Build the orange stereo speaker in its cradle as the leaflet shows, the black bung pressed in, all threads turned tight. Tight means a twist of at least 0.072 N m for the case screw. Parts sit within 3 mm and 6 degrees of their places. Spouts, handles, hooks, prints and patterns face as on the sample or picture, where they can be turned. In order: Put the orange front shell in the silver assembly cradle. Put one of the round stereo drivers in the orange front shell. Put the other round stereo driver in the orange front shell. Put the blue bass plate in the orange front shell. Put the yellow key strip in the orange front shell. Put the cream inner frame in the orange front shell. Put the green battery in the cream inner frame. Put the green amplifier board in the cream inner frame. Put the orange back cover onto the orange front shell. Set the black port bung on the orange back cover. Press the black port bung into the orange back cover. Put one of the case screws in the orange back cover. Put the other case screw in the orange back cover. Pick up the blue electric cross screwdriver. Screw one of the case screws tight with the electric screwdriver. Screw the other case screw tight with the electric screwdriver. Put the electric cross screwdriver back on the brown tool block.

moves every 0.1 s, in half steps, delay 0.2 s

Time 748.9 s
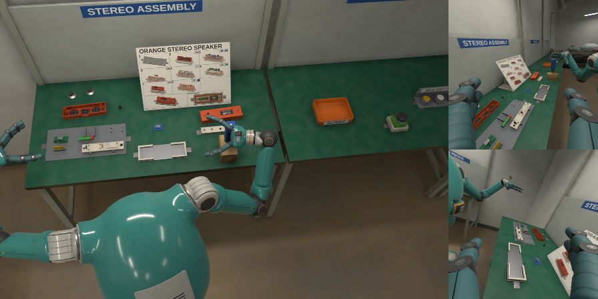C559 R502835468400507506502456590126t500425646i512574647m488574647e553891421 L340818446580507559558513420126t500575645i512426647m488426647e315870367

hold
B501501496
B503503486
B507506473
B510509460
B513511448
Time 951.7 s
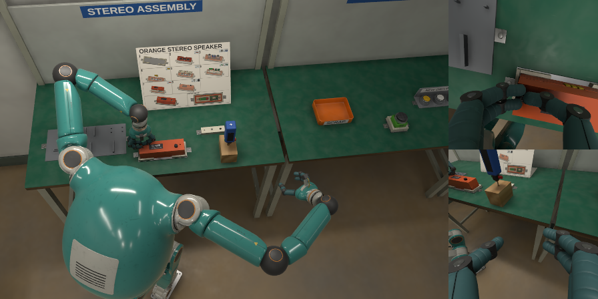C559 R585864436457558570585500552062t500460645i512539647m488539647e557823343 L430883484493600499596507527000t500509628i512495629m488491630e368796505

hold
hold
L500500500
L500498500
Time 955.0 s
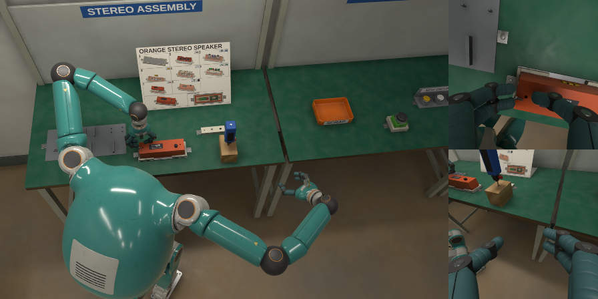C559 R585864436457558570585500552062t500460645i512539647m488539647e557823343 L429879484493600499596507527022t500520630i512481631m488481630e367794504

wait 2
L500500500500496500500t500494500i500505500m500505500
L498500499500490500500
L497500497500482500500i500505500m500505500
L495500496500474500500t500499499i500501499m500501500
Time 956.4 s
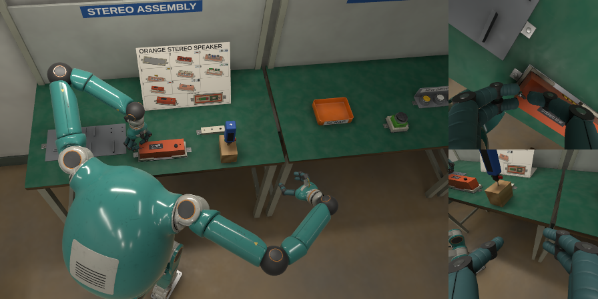C559 R585864436457558570585500552062t500460645i512539647m488539647e557823343 L427879482494600496575508566010t500514630i512487630m488487630e364794504

L495500496500480500500
L497500497500488500500t500500499
L498500499500494500500
hold
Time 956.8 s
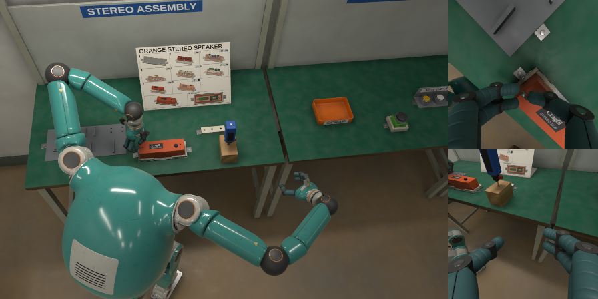C559 R585864436457558570585500553062t500460645i512539647m488539647e557823343 L426879481495600494561508579010t500514630i512487630m488487630e362793503

hold
L500504503
L500506503
L500508500
L500510500500502500500
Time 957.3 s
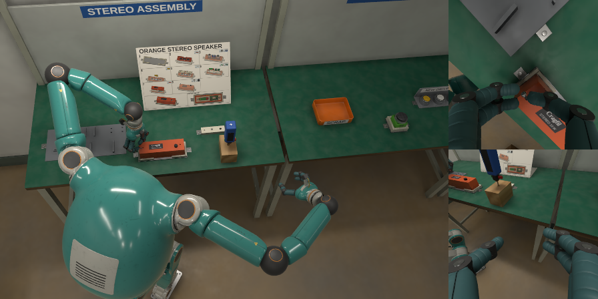C559 R585864436457558570585500552062t500460645i512539647m488539647e557823343 L426880481495600494560508580010t500514629i512487630m488487630e362794503

L500512500
L500510500
L500506500
L500504500
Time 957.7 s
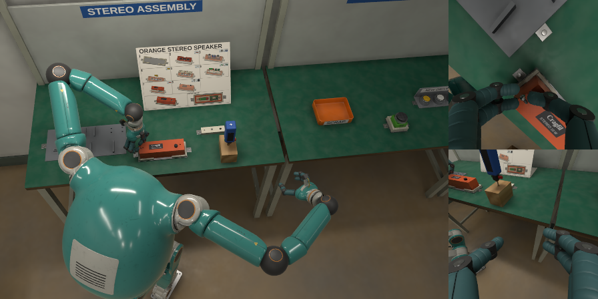C559 R585864436457558570585500552062t500460645i512539647m488539647e557823343 L426882481495600494561508579010t500514629i512487630m488487630e363795503

hold
Lt500500501
Lt500497501i500504500m500504500
Lt500496501i500505500m500505500
L500502500t500496501i500505500m500505500
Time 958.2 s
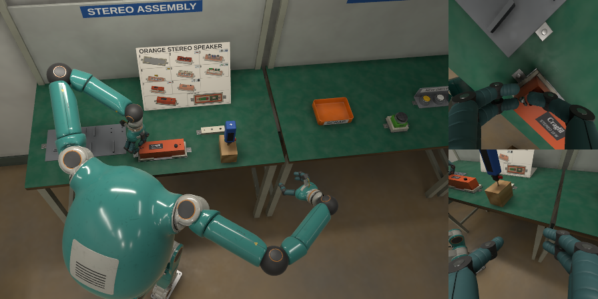C559 R585864436457558570585500552062t500460645i512539647m488539647e557823343 L426883481495600494561508579010t500514629i512487630m488487630e363795504

Lt500496500i500505500m500505500
Lt500502500i500505500m500499500
Lt500500499i500500499m500501498
Lt500498498i500500498m500503497
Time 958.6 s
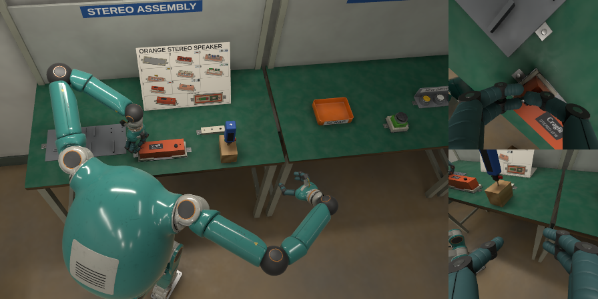C559 R585864436457558570585500552062t500460645i512539647m488539647e557823343 L426883482495600494561508579000t500510629i512493631m488491631e363795504

Lt500496498i500501498m500504498
hold
Lm500504499
Li500501500
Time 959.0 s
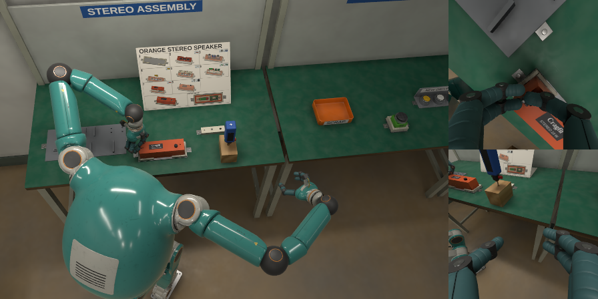C559 R585864436457558570585500552062t500460645i512539647m488539647e557823343 L426883481495600494561508579000t500510628i512494629m488491630e363795504

Lm500505499
Li500501500
Lt500496498
hold
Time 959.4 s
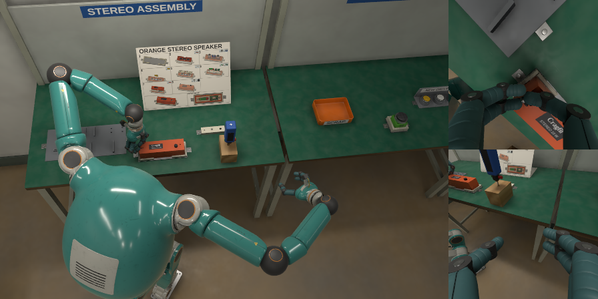C559 R585864436457558570585500552062t500460645i512539647m488539647e557823343 L426883481495600494561508579000t500510628i512496629m488492630e363795504

hold
L502500501
hold
L504498501
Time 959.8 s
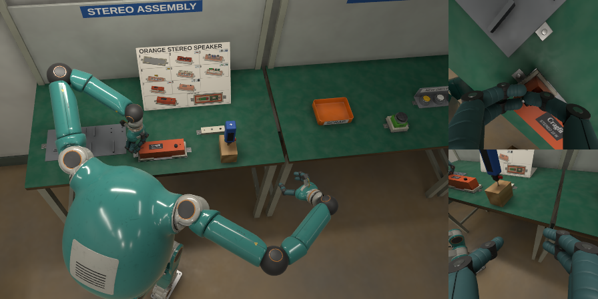C559 R585864436457558570585500552062t500460645i512539647m488539647e557823343 L426883481495600494561508579000t500509629i512496628m488492630e363795504

L507496504
L508494506
L508494506
L511492506
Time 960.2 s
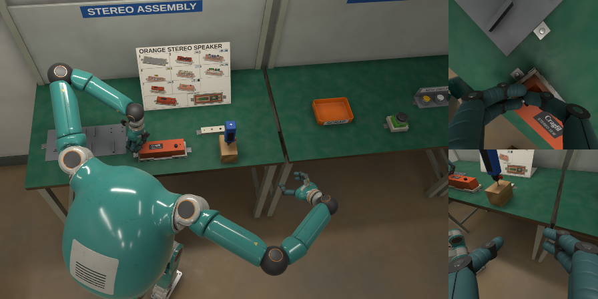C559 R585864436457558570585500552062t500460645i512539647m488539647e557823343 L427882482495600494561508579000t500509629i512496628m488492631e364795504

L511492506
L509494505
L506496505
hold
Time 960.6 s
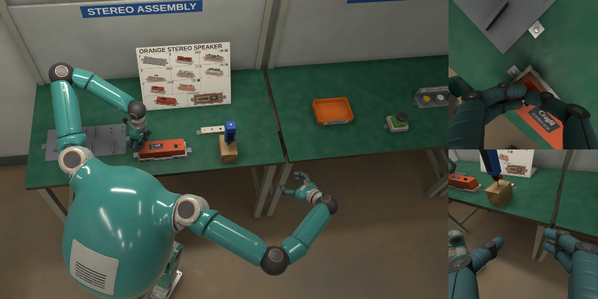C559 R585864436457558570585500552062t500460645i512539647m488539647e557823343 L429880483495600494561508579000t500509629i512496628m488492631e365794504

hold
hold
L504494501503502503500
L510486503506506505500
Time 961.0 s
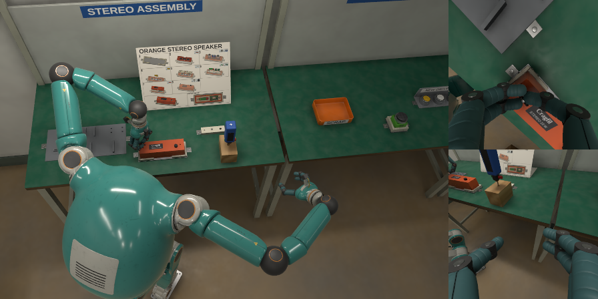C559 R585864436457558570585500552062t500460645i512539647m488539647e557823343 L430880484495600494561508579000t500509629i512496628m488492631e365794504

L522478508511512506500
L530474511515518507500e550470492
L537474515521520509500
L542480519524522512500
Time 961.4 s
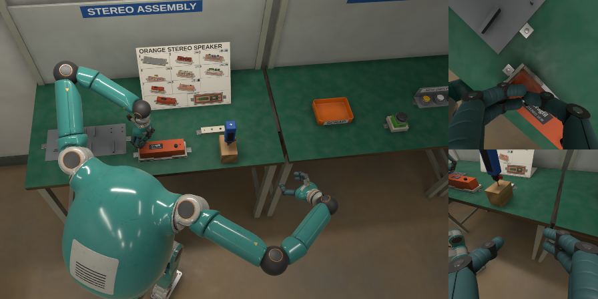C559 R585864436457558570585500552062t500460645i512539647m488539647e557823343 L433876485491600501566506575000t500509629i512496628m488492631e370792504

L543486520524526512500
L544488518524526512500
L543490517524524512500
L543490517524524512500
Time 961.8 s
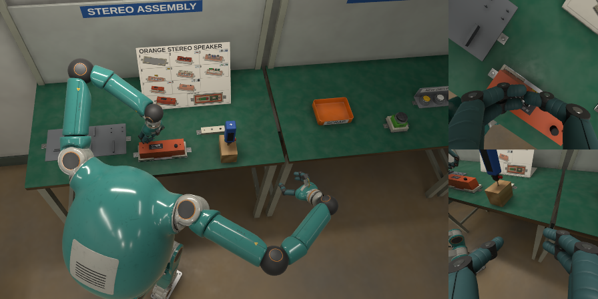C559 R585864436457558570585500552062t500460645i512539647m488539647e557823343 L442872490484597520578500563000t500509629i512496628m488492631e385786502

L543492520524526512500
L543494520524526512500
L544496518524524512500
L547498518524524512500e561496473
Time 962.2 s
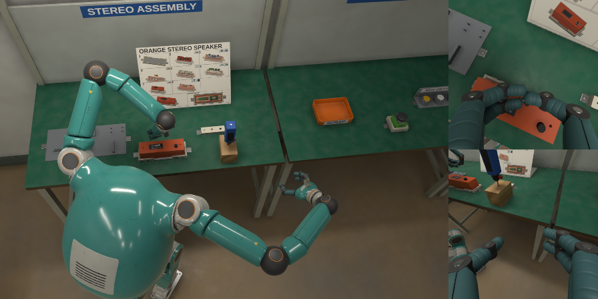C559 R585864436457558570585500552062t500460645i512539647m488539647e557823343 L452870495480589540588498547000t500509629i512496628m488492631e400784498

L547500518522524511500e558498470
L546502520522526511500
L547502521524526512500
L549502519524524512500
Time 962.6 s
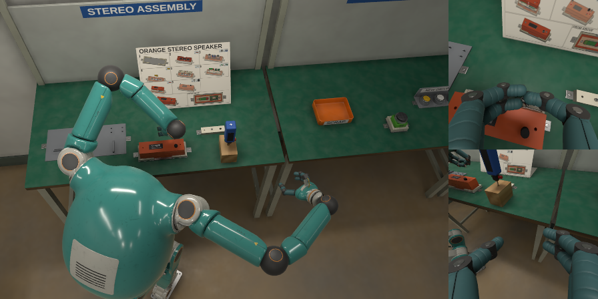C559 R585864436457558570585499552062t500460645i512539647m488539647e557823343 L462869499481579559595500530000t500509629i512496628m488492631e414783493

L549502519524524512500
L549504519524526512500
L547506521524526512500
L546508520524526512500
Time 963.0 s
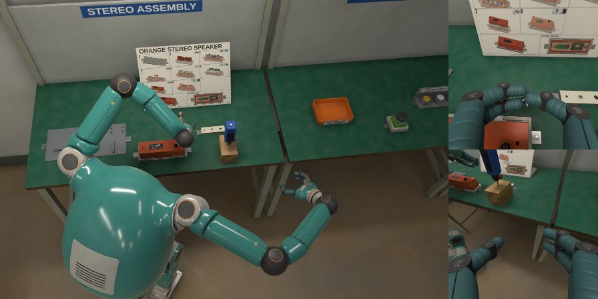C559 R585864436457558570585500552062t500460645i512539647m488539647e557823343 L473869504487565575599506512000t500509629i512496628m488492631e425786487

L546512520522524511500
L549514519522524511500
L550518521523526513500e533538491
L549520519524526512500e528542497
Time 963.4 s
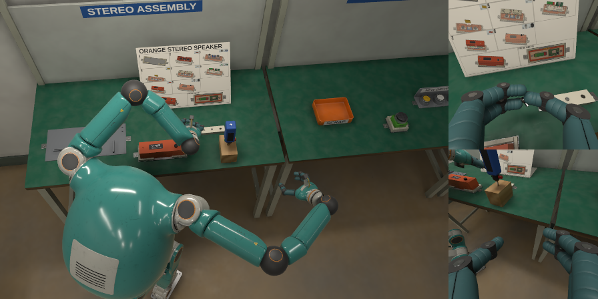C559 R585864436457558570585500552062t500460645i512539647m488539647e557823343 L483871509496550586599515495000t500509629i512496628m488492631e434790482

L546520520522524511500
L544522518522524511500
L537524515522524511500
L527526512520522511500
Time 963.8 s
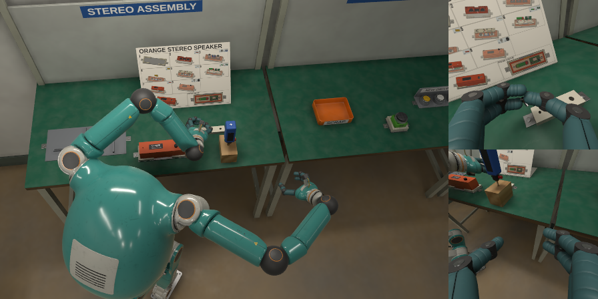C559 R585864436457558570585500552062t500460645i512539647m488539647e557823343 L494875514509535593594527481000t500509629i512496628m488492631e442798480

L513530506516518508500
L504534501513514506500
L498530499507510504500
L496526499503506503500
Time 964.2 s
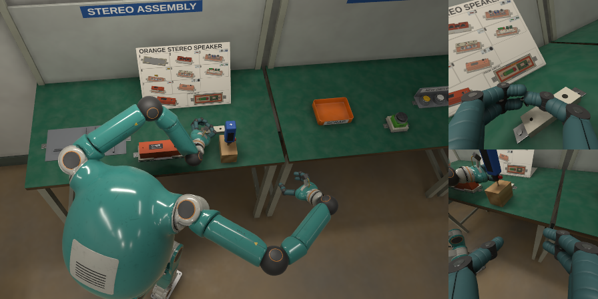C559 R585864436457558570585500552062t500460645i512539647m488539647e557823343 L500881516521523595588537472000t500509629i512496628m488492631e447805477

L496518499502502501500
L498512499
hold
hold
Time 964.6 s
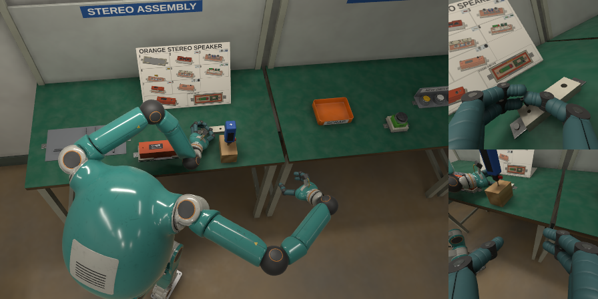C559 R585864436457558570585500552062t500460645i512539647m488539647e557823343 L499885516524520595587540469000t500509629i512496628m488492631e449810476

hold
L498502499
hold
L498506499
L497506497
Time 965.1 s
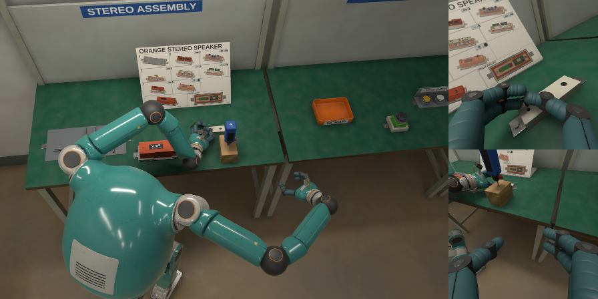C559 R585864436457558570585500552062t500460645i512539647m488539647e557823343 L499886515524520595587540469000t500509629i512496628m488492631e449811476

L497506497
hold
hold
hold
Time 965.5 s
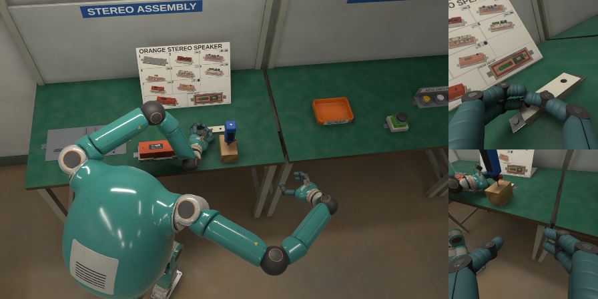C559 R585864436457558570585500552062t500460645i512539647m488539647e557823343 L498887515524520595587540469000t500509629i512496628m488492631e449811476

L500500500500502500500
L500502500500504500500
L499502502500506500500
L500500500500508500500
L500500500500506500500
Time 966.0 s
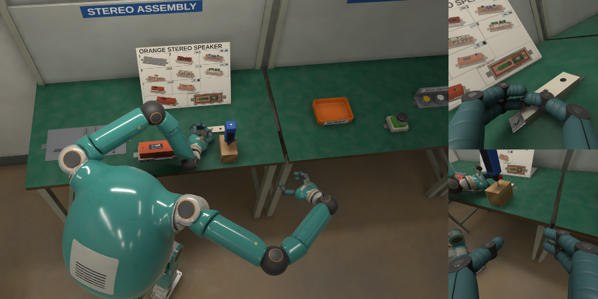C559 R585864436457558570585500552062t500460645i512539647m488539647e557823343 L498888515526520594586540468000t500509629i512496628m488492631e449811476

L502500501500506500500
hold
L500500500
hold
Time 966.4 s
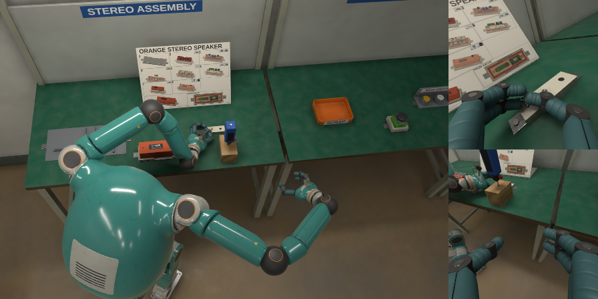C559 R585864436457558570585500552062t500460645i512539647m488539647e557823343 L499888515531520593584540463000t500509629i512496628m488492631e448810477

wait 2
L500502500
hold
L501504498
hold
L500504500502498501500t500496498i500501500m500506498
hold
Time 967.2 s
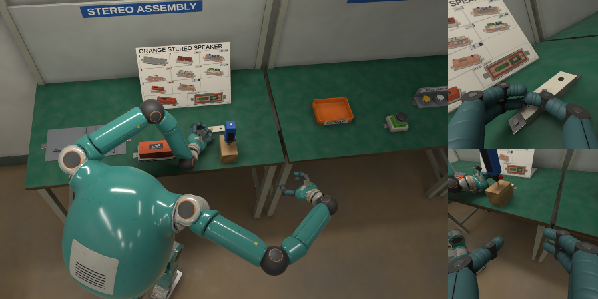C559 R585864436457558570585500552062t500460645i512539647m488539647e557823343 L499888515531520593584539463000t500509629i512496628m488492631e448811477

L499504502500500500500
hold
hold
L499502502
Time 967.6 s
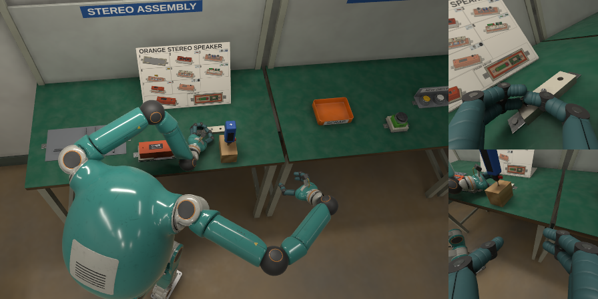C559 R585864436457558570585499552062t500460645i512539647m488539647e557823343 L499888515530520593585539464000t500509629i512497629m488492631e449811477

hold
hold
L499500502
hold
hold
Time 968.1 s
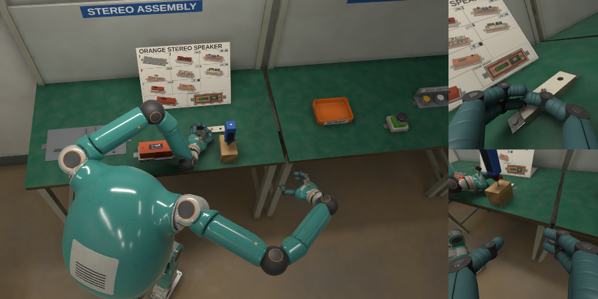C559 R585864436457558570585500552062t500460645i512539647m488539647e557823343 L499888515531520593585539464000t500509629i512497628m488492631e449811477

hold
hold
hold
L500500503
hold
hold
L500502503
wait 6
L500504503
hold
L499506502
hold
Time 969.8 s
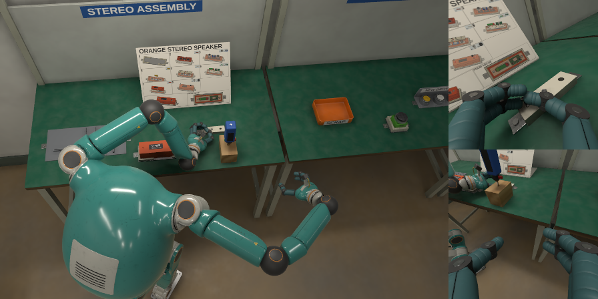C559 R585864436457558570585499552062t500460645i512539647m488539647e557823343 L499888515531520593584539464000t500509629i512497628m488492631e448811477

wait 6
L499504502
L499502502
L499502502500500500500
L499500502500502497500
L499500502499502494500
L500500500499504494500
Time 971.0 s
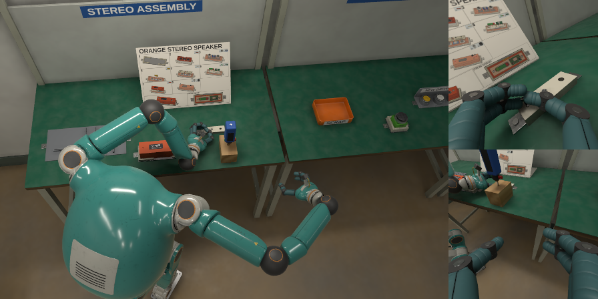C559 R585864436457558570585500552062t500460645i512539647m488539647e557823343 L499888515531520593585538463000t500509630i512497628m488492631e448811477

L500500500499504494500
L500500500
hold
hold
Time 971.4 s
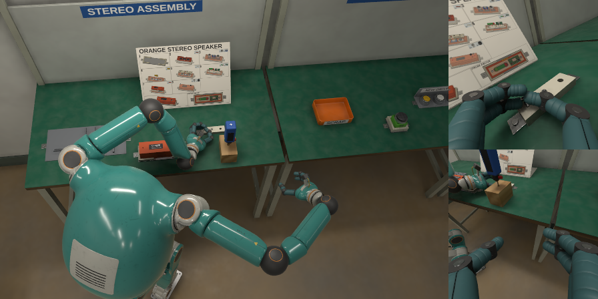C559 R585864436457558570585500552062t500460645i512539647m488539647e557823343 L499888515534519592585535461000t500509630i512497628m488492631e448810478

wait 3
L500502500
hold
L500502500
hold
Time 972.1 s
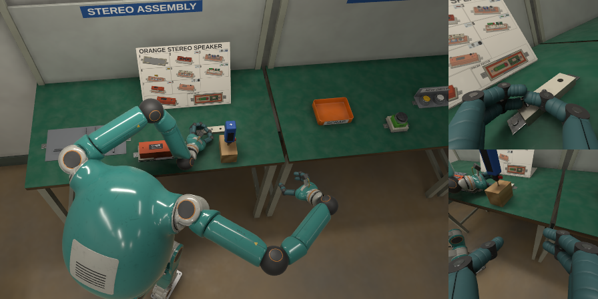C559 R585864436457558570585500552062t500460645i512539647m488539647e557823343 L499888515534519592585535461000t500509630i512497628m488492631e448811478

L500502500
hold
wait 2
L500502500
hold
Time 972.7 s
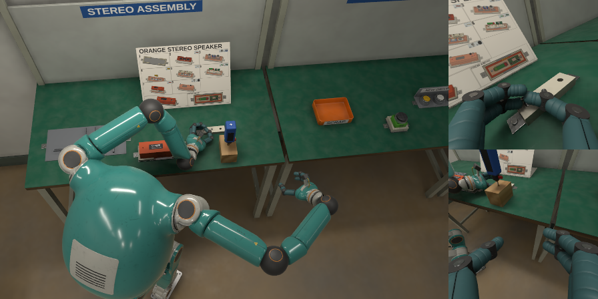C559 R585864436457558570585500552062t500460645i512539647m488539647e557823343 L499888515534519592585535461000t500509630i512497628m488492631e448811478

hold
L500502500t500498499m500503499
Lt500501500m500501500
Lt500502500i500498500m500499500
Lt500503500i500497500m500497500
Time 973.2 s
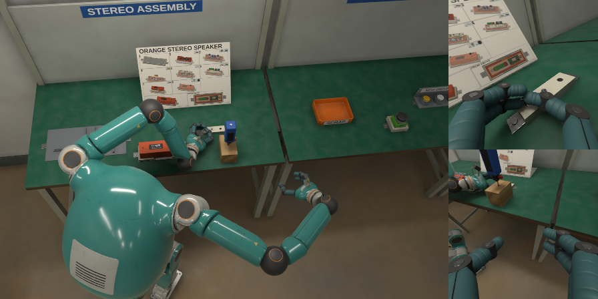C559 R585864436457558570585500552062t500460645i512539647m488539647e557823343 L499888515534519592585534461000t500509630i512497628m488492631e448811478

L500502500t500504500i500495500m500496500
Lt500505500i500493501m500495500
Lt500505500i500493501m500497499
Lt500504500i500495501
